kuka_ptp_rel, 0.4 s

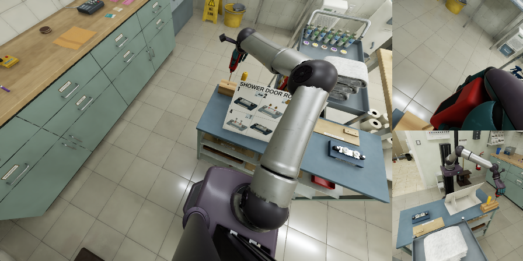R joints -3 59 40 57 119 -44 -131, 747 254 1012, 1 5 -100, 100 6 1, 35, tips 22 22 124, 20 73 125, 4 72 125, -12 66 122, -28 69 110. Torso joints 715. Base. Camera 1 179 1579, 40 17 -90, 39 -92 0

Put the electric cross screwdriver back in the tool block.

PTP_REL {A1 1.81, A2 -0.11, A3 1.33, A4 3.07, A5 -0.35, A6 2.68, A7 -2.72}
GRIP(20.6)
